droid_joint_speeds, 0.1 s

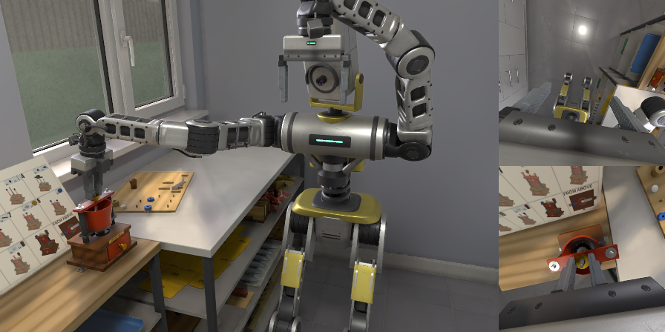R joints 99 9 84 69 81 88 11, 410 -601 196, 0 -17 -98, -100 0 0, 24. L joints 147 -3 -116 43 -32 115 -134, 403 13 485, 0 0 -100, 0 -100 0, 110. Torso joints 359. Base. Camera 1202 189 624, -88 -35 -33, -36 93 -3

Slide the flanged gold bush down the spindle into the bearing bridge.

[-0.07, -0.01, 0.05, 0.03, 0.05, -0.06, -0.01, 0.87, 0.00, -0.01, 0.00, -0.02, 0.00, 0.01, 0.00, 0.00, 0.000, 0.000, 0.000, 0.00]
